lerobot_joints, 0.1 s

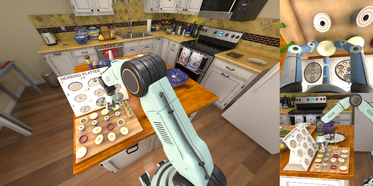R joints -14 33 87 -3 53 -36, 526 134 39, -1 -1 -100, 62 79 -1, 49, tips 0 -33 147, 28 16 146, -28 16 146. Torso joints 276. Base. Camera 46 172 616, 64 -33 -70, -47 -89 0
{"j1.pos": -14.3, "j2.pos": 32.7, "j3.pos": 86.8, "j4.pos": -2.9, "j5.pos": 53.4, "j6.pos": -36.1, "grip.pos": 35, "thumb_x.pos": 0.0, "thumb_y.pos": -33.4, "thumb_z.pos": 146.6, "index_x.pos": 28.3, "index_y.pos": 16.0, "index_z.pos": 146.3, "middle_x.pos": -28.0, "middle_y.pos": 15.9, "middle_z.pos": 146.3, "t1.pos": 276.3, "forward.pos": 0.0, "left.pos": 0.0, "turn_left.pos": 0.0}

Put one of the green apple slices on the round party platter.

{"j1.pos": -14.0, "j2.pos": 30.1, "j3.pos": 86.1, "j4.pos": -2.7, "j5.pos": 56.7, "j6.pos": -36.6, "grip.pos": 24, "thumb_x.pos": 0.0, "thumb_y.pos": -30.0, "thumb_z.pos": 145.8, "index_x.pos": 22.3, "index_y.pos": 12.9, "index_z.pos": 144.6, "middle_x.pos": -22.0, "middle_y.pos": 12.9, "middle_z.pos": 145.1, "t1.pos": 276.3, "forward.pos": -0.1, "left.pos": 0.1, "turn_left.pos": 0.0}
